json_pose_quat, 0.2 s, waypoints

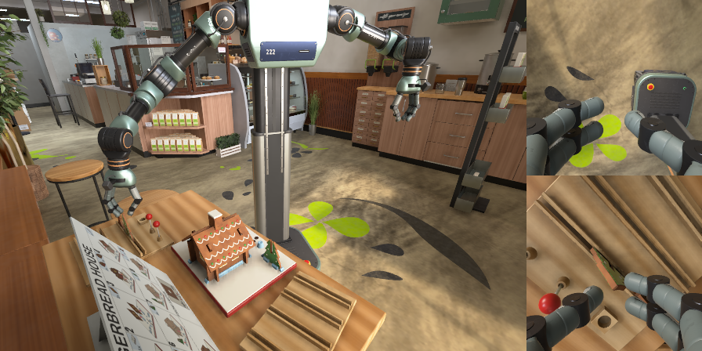R 345 -644 109, 6 -12 -99, -22 -97 11, 18, tips 0 -18 146, 12 17 147, -12 17 147. L 350 380 332, 0 0 -100, -1 -100 0, 17, tips 0 18 146, 12 -17 147, -12 -17 146. Base. Camera 1146 -394 546, -88 24 -42, 27 96 -2
{"right": {"position": [0.345, -0.644, 0.109], "rotation": [0.057, 0.992, -0.109, 0.036], "gripper": 0.018, "thumb": [0.000, -0.018, 0.146], "index": [0.012, 0.017, 0.147], "middle": [-0.012, 0.017, 0.147]}, "left": {"position": [0.350, 0.380, 0.332], "rotation": [0.001, 1.000, -0.003, 0.000], "gripper": 0.017, "thumb": [0.000, 0.018, 0.146], "index": [0.012, -0.017, 0.147], "middle": [-0.012, -0.017, 0.146]}, "base": [0.000, 0.000, 0.000]}

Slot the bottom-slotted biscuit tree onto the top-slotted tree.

{"right": {"position": [0.347, -0.645, 0.102], "rotation": [0.058, 0.992, -0.109, 0.037]}, "left": {"gripper": 0.018, "thumb": [0.000, 0.019, 0.146], "index": [0.012, -0.017, 0.146]}}
